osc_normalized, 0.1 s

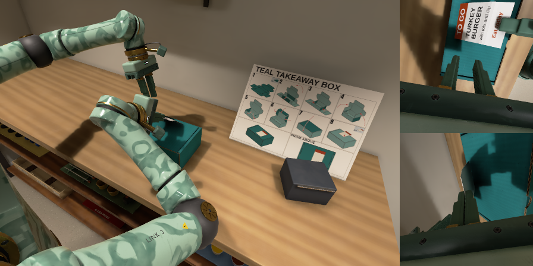R 526 72 155, 83 25 -50, -48 -13 -86, 0. L 561 163 185, 7 -27 -96, -96 -28 1, 24. Base. Camera 174 -379 523, 62 50 -60, 66 -74 6

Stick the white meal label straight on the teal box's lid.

[-0.013, -0.004, -0.036, 0.000, 0.000, 0.000, 1.00, 0.028, -0.073, -0.026, 0.070, 0.021, -0.002, 0.56, 0.000, 0.000, 0.000]
